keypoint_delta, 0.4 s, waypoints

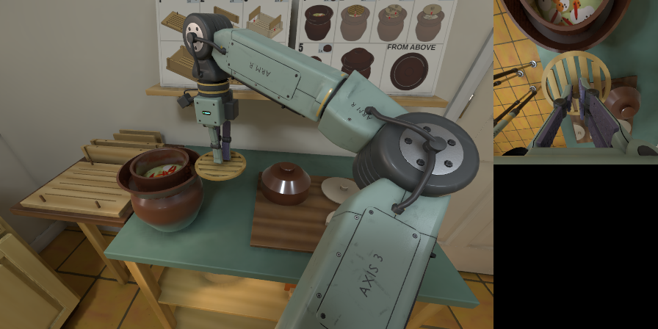R -66 268 430, 0 100 0, 29 0 96, 10. Base. Camera 516, 0 57 82, 100 0 0

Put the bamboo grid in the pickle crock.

R341483531502499510497499491 B500500500
